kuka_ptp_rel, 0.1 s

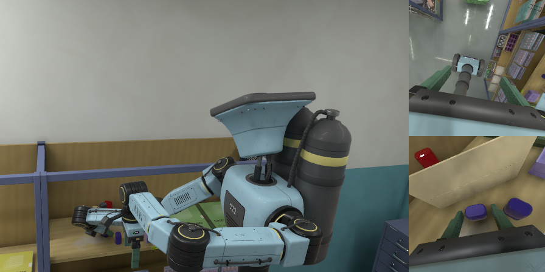R joints 49 13 29 33 -57 -97 107, 431 -559 1063, -50 -50 -70, -71 71 0, 62. L joints 94 3 -89 84 -86 92 -99, 417 -63 1285, 0 0 -100, 0 -100 0, 110. Torso joints 559. Camera 645 966 2014, -37 -88 -30, -93 36 9

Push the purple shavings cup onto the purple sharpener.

R: PTP_REL {A1 0.15, A2 0.09, A3 0.00, A4 -0.38, A5 0.00, A6 0.12, A7 0.15}
R: GRIP(64.4)
L: PTP_REL {A1 -0.01, A2 -0.07, A3 -0.02, A4 -0.14, A5 0.00, A6 0.00, A7 -0.07}
